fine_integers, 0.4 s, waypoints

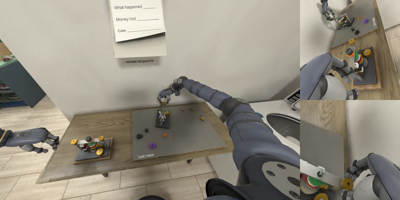R 639 -335 985, 0 -1 -100, 61 79 -1, 21, tips 15 28 124, 24 65 126, 6 64 126, -10 40 61, -21 40 55. L 483 330 1043, 1 -7 -100, -20 98 -7, 18, tips 15 -30 124, 24 -63 126, 6 -63 125, -10 -40 66, -21 -39 60. Base. Camera 130 -29 1510, 71 -27 -65, -35 -94 0
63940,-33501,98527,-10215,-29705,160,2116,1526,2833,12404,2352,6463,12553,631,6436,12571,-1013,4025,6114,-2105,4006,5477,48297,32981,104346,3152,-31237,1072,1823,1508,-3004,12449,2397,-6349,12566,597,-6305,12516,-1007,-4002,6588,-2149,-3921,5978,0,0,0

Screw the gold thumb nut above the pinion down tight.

63769,-33576,98505,-18609,-25258,148,617,1644,4047,12101,2259,5809,12322,603,5676,12313,-1009,4115,5742,-2130,4080,5222,48259,32906,104385,3150,-31244,1058,1831,1523,-2998,12452,2397,-6384,12565,596,-6367,12520,-1009,-4007,6604,-2125,-3921,5979,1,1,1
